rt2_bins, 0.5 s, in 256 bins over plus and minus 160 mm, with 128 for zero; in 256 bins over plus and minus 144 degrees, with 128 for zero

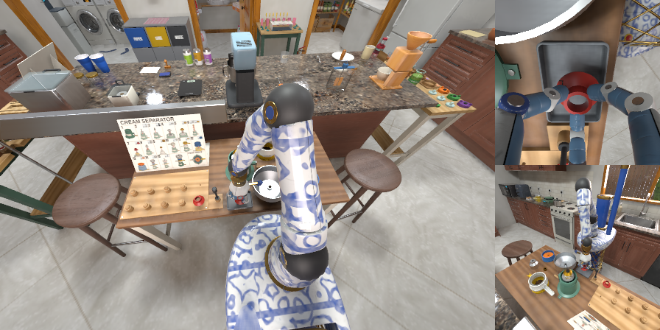R 363 138 53, -1 0 -100, -87 49 1, 26, tips 0 -20 146, 19 10 146, -19 11 147. Base. Head -6 54. Camera 13 143 800, 58 -7 -81, -11 -99 0

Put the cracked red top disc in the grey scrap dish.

0 133 131 115 128 128 128 236 128 128 128 128 128 128 128 128 128 128 128 128 128 128
